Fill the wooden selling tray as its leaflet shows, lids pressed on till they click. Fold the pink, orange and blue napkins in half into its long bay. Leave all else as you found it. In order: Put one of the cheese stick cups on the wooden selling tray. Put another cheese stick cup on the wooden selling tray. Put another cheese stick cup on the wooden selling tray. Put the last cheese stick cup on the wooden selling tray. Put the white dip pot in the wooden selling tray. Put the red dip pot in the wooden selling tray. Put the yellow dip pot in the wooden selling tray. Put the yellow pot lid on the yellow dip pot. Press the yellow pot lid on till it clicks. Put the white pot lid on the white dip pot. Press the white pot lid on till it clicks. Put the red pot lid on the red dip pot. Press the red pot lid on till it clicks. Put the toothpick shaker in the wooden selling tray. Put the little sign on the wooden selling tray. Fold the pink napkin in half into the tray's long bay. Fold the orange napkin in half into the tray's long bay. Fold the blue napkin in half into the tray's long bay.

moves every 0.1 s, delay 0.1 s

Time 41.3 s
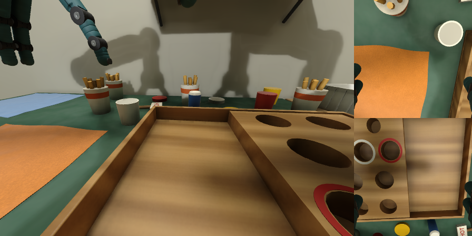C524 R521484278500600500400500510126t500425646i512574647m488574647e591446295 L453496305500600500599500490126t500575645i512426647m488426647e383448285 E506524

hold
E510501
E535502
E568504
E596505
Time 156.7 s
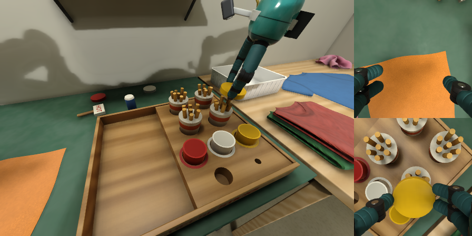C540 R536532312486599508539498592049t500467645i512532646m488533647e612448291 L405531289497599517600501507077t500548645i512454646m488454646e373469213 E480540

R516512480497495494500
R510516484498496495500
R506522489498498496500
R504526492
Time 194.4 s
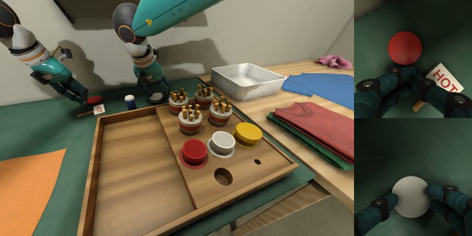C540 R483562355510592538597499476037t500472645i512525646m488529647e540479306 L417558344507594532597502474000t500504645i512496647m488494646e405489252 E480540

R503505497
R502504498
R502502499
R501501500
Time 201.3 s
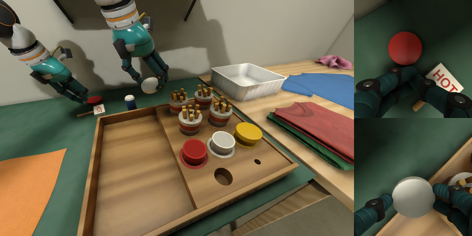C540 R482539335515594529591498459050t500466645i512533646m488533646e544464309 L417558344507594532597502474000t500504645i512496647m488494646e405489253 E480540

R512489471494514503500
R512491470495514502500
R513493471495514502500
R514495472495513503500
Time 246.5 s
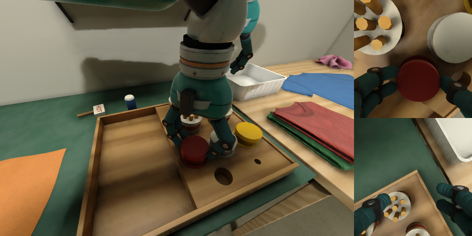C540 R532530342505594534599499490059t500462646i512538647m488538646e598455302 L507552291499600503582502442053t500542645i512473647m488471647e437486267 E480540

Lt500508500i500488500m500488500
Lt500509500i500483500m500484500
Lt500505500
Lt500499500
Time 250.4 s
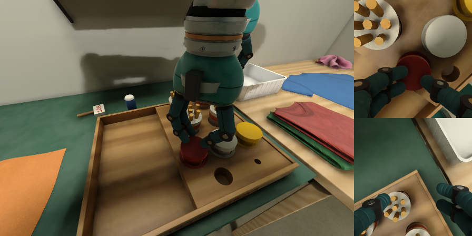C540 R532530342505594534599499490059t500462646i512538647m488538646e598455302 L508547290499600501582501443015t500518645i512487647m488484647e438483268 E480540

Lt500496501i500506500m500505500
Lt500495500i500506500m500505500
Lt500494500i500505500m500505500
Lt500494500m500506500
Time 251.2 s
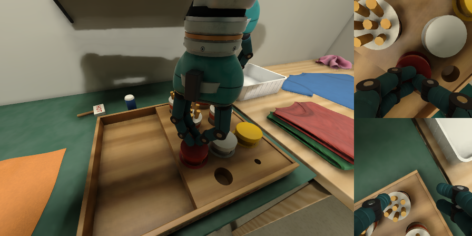C540 R532530342505594534599499490059t500462646i512538647m488538646e598455302 L508547290499600501582501443000t500507646i512496647m488495646e438483268 E480540

Lt500475484i500521488m500520489
Lt500482490i500515492m500514493
Lt500490495i500508496m500508497
Lt500497498i500503499m500502499
L500501500t500503501i500498501m500497501
hold
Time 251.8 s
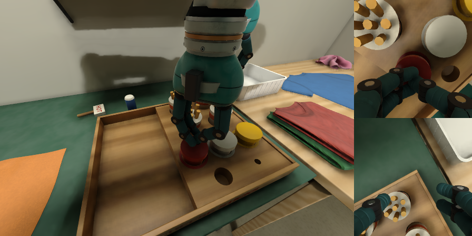C540 R532530342505594534599499490059t500462646i512538647m488538646e598455302 L508547290499600501582501443000t500504644i512498646m488498645e438483268 E480540

L500502500i500499500
L500503500
L500504500
L500505500
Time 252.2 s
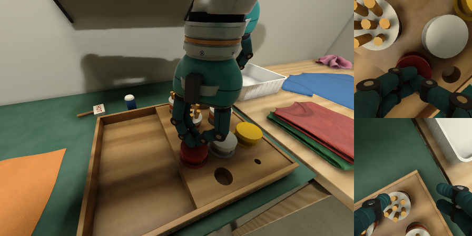C540 R532530342505594534599499490059t500462646i512538647m488538646e598455302 L508548290499600501582501443000t500505644i512497646m488496646e438484268 E480540

L500506500
L500506500
L500505500
L500506499
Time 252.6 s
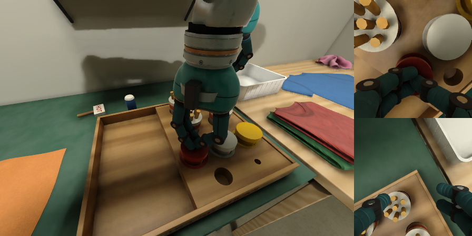C540 R532530342505594534599499490059t500462646i512538647m488538646e598455302 L508550290499600501582501443000t500505644i512497646m488496646e438484268 E480540

L500508499t500489494i500508496m500508496
L499510500t500479487i500517491m500517491
L500512499t500473481i500522487m500522487
L500512499t500475483m500521489
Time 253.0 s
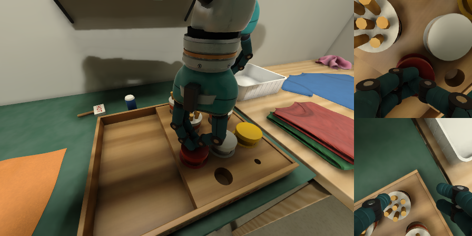C540 R532530342505594534599499490059t500462646i512538647m488538646e598456302 L508550291499600501582501443000t500502642i512499644m488499644e438485268 E480540

L501512498t500477484
L501512498
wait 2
L501510498m500518491
L501508498
L501503498i500518490
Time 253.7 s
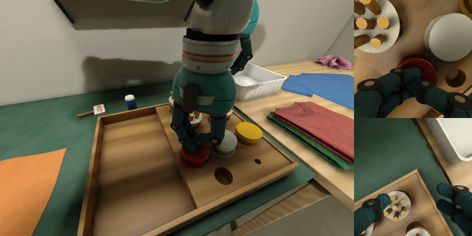C540 R532530342505594534599499490059t500462646i512538647m488538646e598456302 L508551291499600501582501443000t500499641i512501643m488501643e438485268 E480540

L501498498
L501494498
L501490500i500518490m500517490
L500491500t500478485e500498499
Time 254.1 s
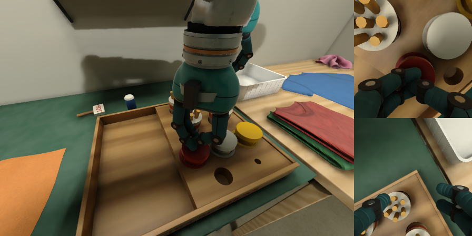C540 R532530342505594534599499490059t500462646i512538647m488538646e598455302 L508549290499600501582501443000t500500641i512502643m488501643e438484268 E480540

L500494500
hold
Li500518489
L500500500t500480487i500516491m500516491
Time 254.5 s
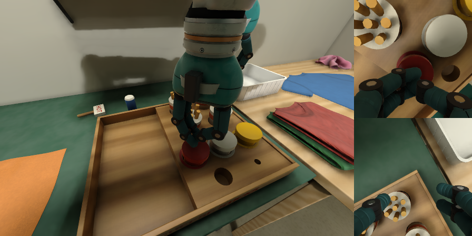C540 R532530342505594534599499490059t500462646i512538647m488538646e598455302 L508547290499600501582501443000t500499641i512502643m488501643e438484268 E480540

Lt500486491i500511494m500511494
Lt500489493i500508496m500507496
Lt500501498i500496500m500496500
Lt500525503i500474504m500474504
Lt500541503i500460503m500459503
Lt500538504
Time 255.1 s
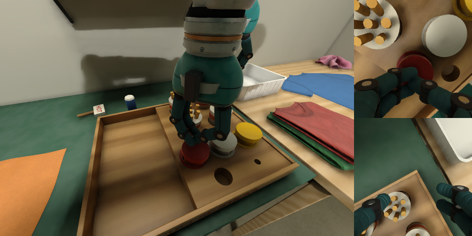C540 R532530342505594534599499490059t500462646i512538647m488538646e598455302 L508547290499600501582501443019t500518644i512483647m488482647e438484268 E480540

Lt500526501i500474500m500475500
Lt500511500i500488499
Lm500496499
Lt500501500
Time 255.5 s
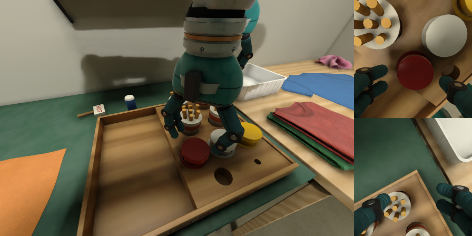C540 R532530342505594534599499490059t500462646i512538647m488538646e598455302 L508547290499600501582501443067t500543645i512459647m488458647e438484268 E480540

hold
Li500501500
Lt500499500i500501500m500501500
hold
L500501500
L500502500
L500504500
L501507499
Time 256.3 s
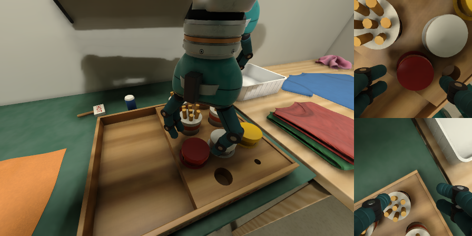C540 R532530342505594534599499490059t500462646i512538647m488538646e598456302 L508548290499600501582501443067t500543645i512458647m488458647e438484268 E480540

L501509498
L501510498
L501510499
L500508499
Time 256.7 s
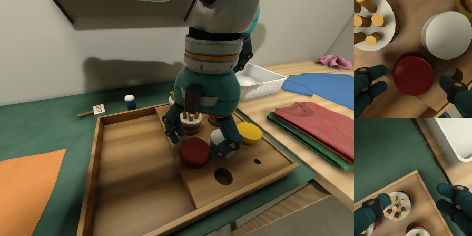C540 R532530342505594534599499490059t500462646i512538647m488538646e598456302 L509552289499600501582501443067t500543645i512458647m488459647e438486267 E480540

L500505500
hold
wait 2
Lt500495500i500505499m500505500
hold
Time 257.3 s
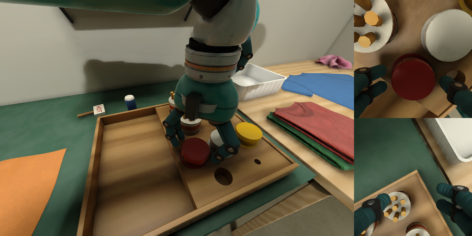C540 R532530342505594534599499490059t500462646i512538647m488538646e598456302 L509553289499600501582501443067t500543645i512458647m488459647e438487267 E480540

Lt500495500i500505500m500505500
Lt500495500i500505500m500505500
Lt500495500i500505500m500505500
Lt500495500i500505500m500505500
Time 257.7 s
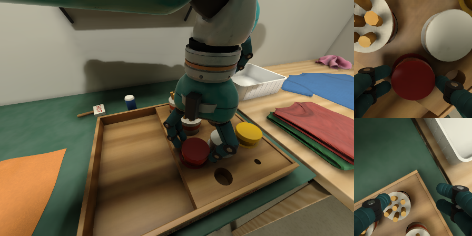C540 R532530342505594534599499490059t500462646i512538647m488538646e598456302 L509553289499600501582501443053t500536645i512465646m488465647e438487267 E480540

Lt500495500i500505500m500505500
Lt500499500i500501500m500501500
Lt500496499i500502499m500503499
Lt500493499i500504499m500505499
hold
Lt500493499i500505500m500506499
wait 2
Li500505499
L500499500
L500497500
L500496500
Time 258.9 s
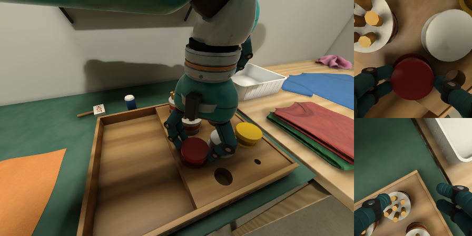C540 R532530342505594534599499490059t500462646i512538647m488538646e598456302 L509553289499600501582501443050t500534645i512467647m488467647e438487267 E480540

L500495500
L500495500
L500495500
L500495500
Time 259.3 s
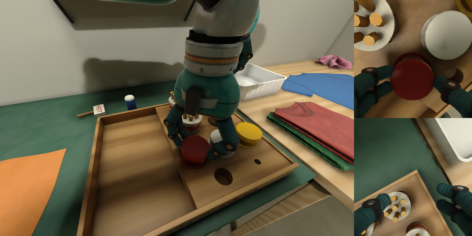C540 R532530342505594534599499490059t500462646i512538647m488538646e598456302 L509551289499600501582501443050t500534645i512467646m488467647e438486267 E480540

L500495500
L500496500
L500497500
hold
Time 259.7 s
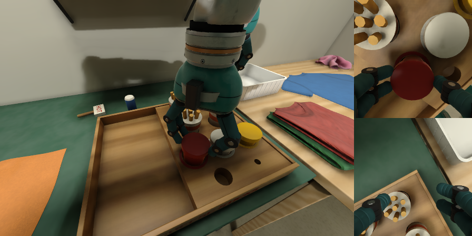C540 R532530342505594534599499490059t500462646i512538647m488538646e598456302 L509549290499600501582501443050t500534645i512467646m488467647e438485268 E480540

L500499500
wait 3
L500501499
L499503499
L499505500
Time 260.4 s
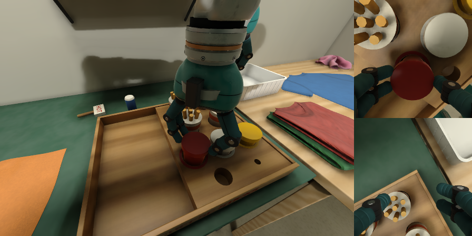C540 R532530342505594534599499490059t500462646i512538647m488538646e598456302 L509549289499600501582501443050t500534645i512467646m488467647e438484268 E480540

L499506500
L500507500
L500507500
L500506500
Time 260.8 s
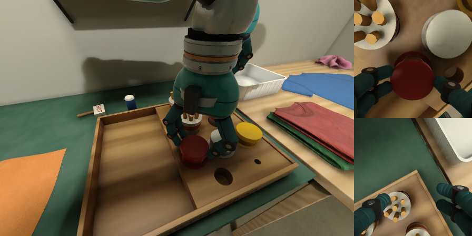C540 R532530342505594534599499490059t500462646i512538647m488538646e598456302 L508552289499600501582501443050t500534645i512467646m488467647e438486267 E480540

L500504500
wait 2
Lt500495499i500504499m500504499
Lt500498500i500501500m500501500
Lt500501500i500499500m500499500
Lt500502500i500498500m500498500
Lt500503500i500497500m500497500
Lt500504500i500496500m500495500
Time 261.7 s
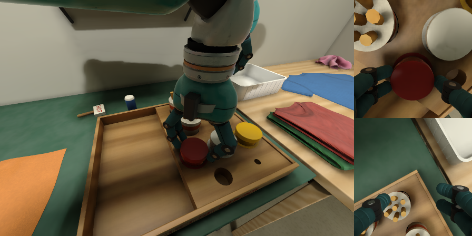C540 R532530342505594534599499490059t500462646i512538647m488538646e598456302 L508553289499600501582501443053t500536645i512466646m488465647e438487267 E480540

Lt500506500i500494500m500494500
hold
hold
Li500498500m500499500
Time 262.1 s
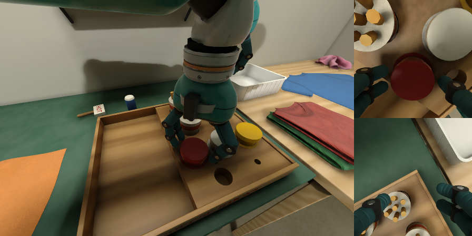C540 R532530342505594534599499490059t500462646i512538647m488538646e598456302 L508553289499600501582501443065t500542645i512460646m488459646e438487267 E480540

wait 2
L500496500
L500490500
L499482500500499500500
L497475499500498499500t500499500i500501500m500501500
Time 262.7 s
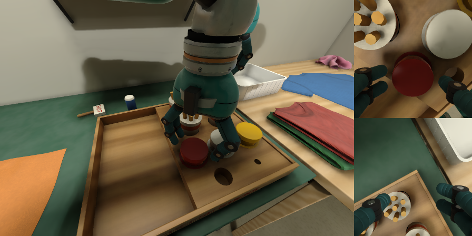C540 R532530342505594534599499490059t500462646i512538647m488538646e598456302 L508550289499600501582501443066t500542645i512459646m488459646e438486267 E480540

L486471496501493499500
L475472495502489499500
L470481497503487499500
L470490501504487499500
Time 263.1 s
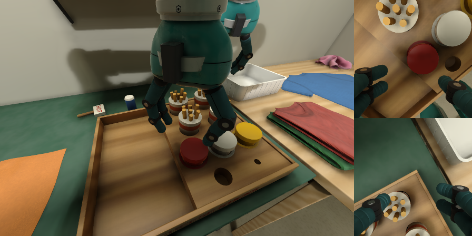C540 R532530342505594534599499490059t500462646i512538647m488538646e598456302 L501538288501600503588501453064t500541645i512460646m488460647e430480267 E480540

L469495509504487499500t500496500i500503500m500503500
L468497518504487499500t500499500i500501500m500501500e474501489
L467498525504487499500t500496500i500503500m500503500
L466499530504487499500t500499500i500501500m500501500
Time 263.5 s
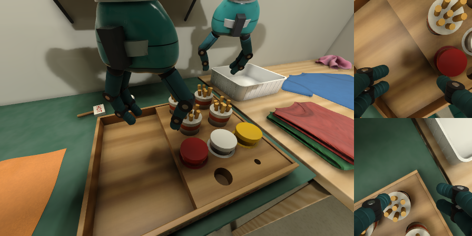C540 R532530342505594534599499490059t500462646i512538647m488538646e598456302 L485536295501599511597502474061t500539646i512461646m488461647e415479262 E480540

L468498533504487499500t500501500
L471499534504487499500t500501500
L476500535504488499500
L480501535504489500500t500499500i500501500m500501500
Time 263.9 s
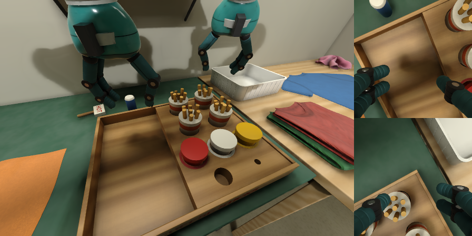C540 R532530342505594534599499490059t500462646i512538647m488538646e598456302 L473536310500599516600501493060t500539646i512462646m488462647e411478259 E480540

L482502537504491500500
L484505538503492500500
L485507537503492500500
L486509534503492501500
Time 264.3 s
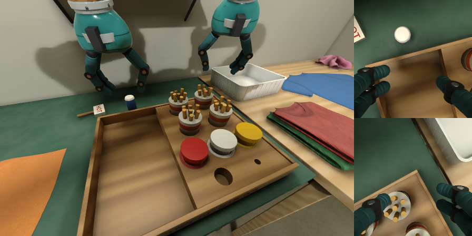C540 R532530342505594534599499490059t500462646i512538647m488538646e598456302 L466537324498598520600501505059t500538646i512463647m488463647e413478261 E480540

L489512528502493501500
L492514521502494500500
L495513513501496500500
L498511507501498500500
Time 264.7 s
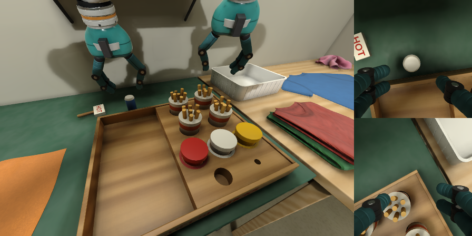C540 R532530342505594534599499490059t500462646i512538647m488538646e598456302 L461543335496597522599501515059t500538646i512463647m488463647e419480263 E480540

L499506503
hold
hold
hold
L500503500t500497500i500502500m500502500
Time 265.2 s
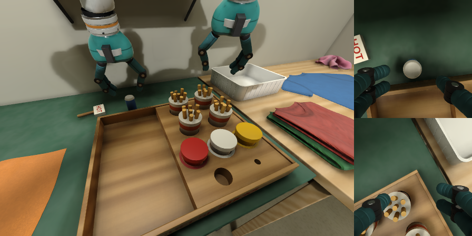C540 R532530342505594534599499490059t500462646i512538647m488538646e598456302 L461545336495597522599501515059t500538646i512463647m488463647e420481263 E480540

L500507501t500494500i500504500m500504500
L500512503t500499500i500501500m500501500
L500516504t500495499i500504499m500504499
L499518504t500499500i500501500m500501500
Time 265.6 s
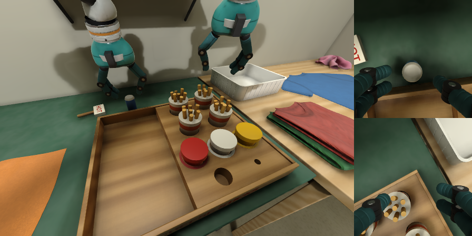C540 R532530342505594534599499490059t500462646i512538647m488538646e598456302 L461549337495597522599501515053t500535646i512465647m488465647e421482263 E480540

L499517505t500495500i500503500m500503500
L499513504t500499500i500503500m500503500
L499509502t500497500i500502500m500502500
Lt500501500m500502500
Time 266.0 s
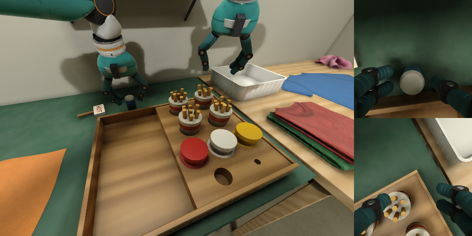C540 R532530342505594534599499490059t500462646i512538647m488538646e598456302 L460555339495597522599501515047t500532645i512468646m488468646e424486264 E480540

L500502500i500501500
Lt500501500
hold
Lt500496500i500503500m500504500
Lt500495500i500504500m500505500
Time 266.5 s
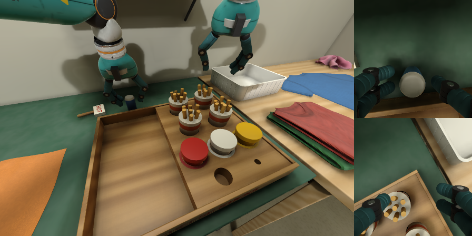C540 R532530342505594534599499490059t500462646i512538647m488538646e598456302 L460556339495597522599501515046t500532645i512469646m488469646e424486264 E480540

Li500504500
Lt500495500i500504500m500504500
Lt500495500i500504500m500504500
Lt500495500i500504500m500504500
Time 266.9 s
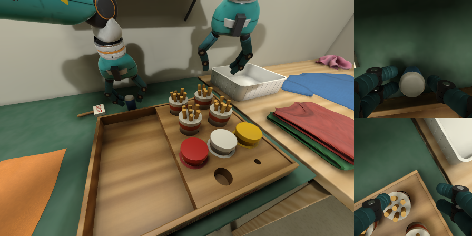C540 R532530342505594534599499490059t500462646i512538647m488538646e598456302 L460556339495597522599501515035t500526645i512474646m488474646e424486264 E480540

Lt500495500i500504500m500504500
Lt500495500i500504500m500504500
Lt500495500i500504500m500504500
Lt500501500i500504500m500499500
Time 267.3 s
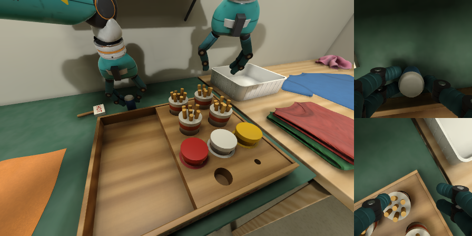C540 R532530342505594534599499490059t500462646i512538647m488538646e598456302 L460556339495597522599501515026t500521646i512478646m488478647e424486264 E480540

Li500504500
L500500500i500501500
Lt500494499m500503500
Lt500492498i500502499m500505499
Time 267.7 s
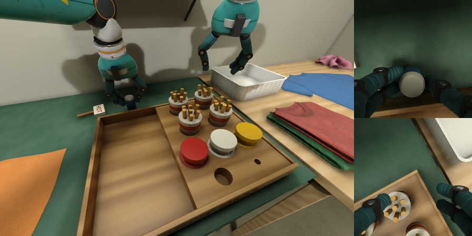C540 R532530342505594534599499490059t500462646i512538647m488538646e598456302 L460556339495597522599501515027t500522646i512480646m488477647e424486264 E480540

Lt500495499i500501500m500504500
Lt500496499i500503499m500504499
Lt500496499i500504499m500505499
Lt500495498
Lm500506498
L500499500t500494498i500504498
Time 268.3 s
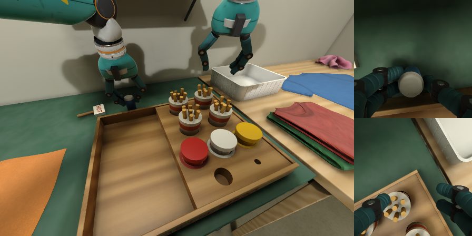C540 R532530342505594534599499490059t500462646i512538647m488538646e598456302 L460556339495597522599501515023t500520645i512480646m488478647e424486264 E480540

L500496500
L500492500
L500485500i500504499
L500479500
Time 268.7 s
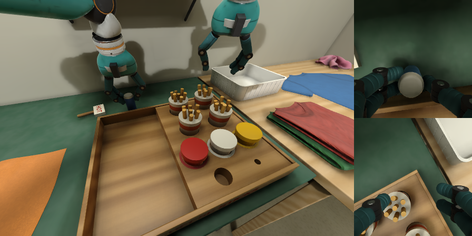C540 R532530342505594534599499490059t500462646i512538647m488538646e598456302 L460554339495597522599501515023t500520645i512480646m488479646e424485264 E480540

L501472496
L503471491t500493498
L506478486i500505499m500506498
L508488482
